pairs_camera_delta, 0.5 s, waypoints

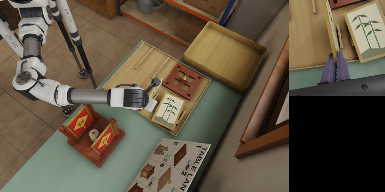R 7 17 820, 17 4 98, 84 51 -17, 4. Base. Camera 875, 4 -45 -89

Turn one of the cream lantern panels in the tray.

position x=-1 y=+3 z=+8 rotation rx=-1.9 ry=+1.4 rz=+1.2 grip=-4 | base forward=+0 left=+0 turn_left=+0.0
